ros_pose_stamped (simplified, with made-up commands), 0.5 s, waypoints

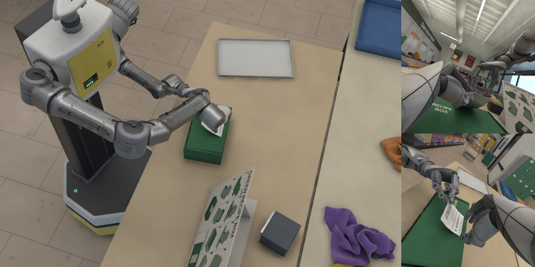R 549 205 156, 0 -1 -100, -20 98 -1, 34, tips 14 26 134, 25 76 135, 7 76 136, -12 77 131. L 463 235 148, 81 -55 -21, -56 -62 -55, 0, tips 17 -42 133, 19 -53 135, 7 -49 67, -11 -46 60. Base. Camera 1105 -711 1713, -32 45 -83, 81 58 1
right_pose: {position: {x: 0.5491, y: 0.2051, z: 0.1559}, orientation: {x: 0.102, y: -0.995, z: 0.003, w: 0.003}}
right_gripper: {position: 0.0344}
right_thumb: {thumb_x: 0.0145, thumb_y: 0.0256, thumb_z: 0.1341}
right_index: {index_x: 0.0248, index_y: 0.0762, index_z: 0.1354}
right_middle: {middle_x: 0.0066, middle_y: 0.0763, middle_z: 0.1355}
right_ring: {ring_x: -0.0115, ring_y: 0.0767, ring_z: 0.1311}
left_pose: {position: {x: 0.4631, y: 0.2351, z: 0.1478}, orientation: {x: 0.644, y: -0.434, z: 0.630, w: 0.001}}
left_gripper: {position: 0.0000}
left_thumb: {thumb_x: 0.0173, thumb_y: -0.0424, thumb_z: 0.1334}
left_index: {index_x: 0.0190, index_y: -0.0533, index_z: 0.1350}
left_middle: {middle_x: 0.0068, middle_y: -0.0492, middle_z: 0.0672}
left_ring: {ring_x: -0.0114, ring_y: -0.0464, ring_z: 0.0602}
base: {forward: 0.0000, left: 0.0000, turn_left: 0.000}

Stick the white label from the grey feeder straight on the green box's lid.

right_pose: {position: {x: 0.5271, y: 0.2290, z: 0.1270}, orientation: {x: 0.102, y: -0.995, z: 0.001, w: 0.001}}
right_gripper: {position: 0.0341}
right_thumb: {thumb_x: 0.0142, thumb_y: 0.0255, thumb_z: 0.1340}
right_index: {index_x: 0.0253, index_y: 0.0760, index_z: 0.1358}
right_middle: {middle_x: 0.0065, middle_y: 0.0758, middle_z: 0.1357}
left_pose: {position: {x: 0.4500, y: 0.2291, z: 0.1208}, orientation: {x: 0.670, y: -0.422, z: 0.610, w: 0.029}}
left_gripper: {position: 0.0001}
left_thumb: {thumb_x: 0.0178, thumb_y: -0.0584, thumb_z: 0.1274}
left_index: {index_x: 0.0215, index_y: -0.0352, index_z: 0.1269}
left_middle: {middle_x: 0.0068, middle_y: -0.0489, middle_z: 0.0666}
left_ring: {ring_x: -0.0114, ring_y: -0.0464, ring_z: 0.0603}
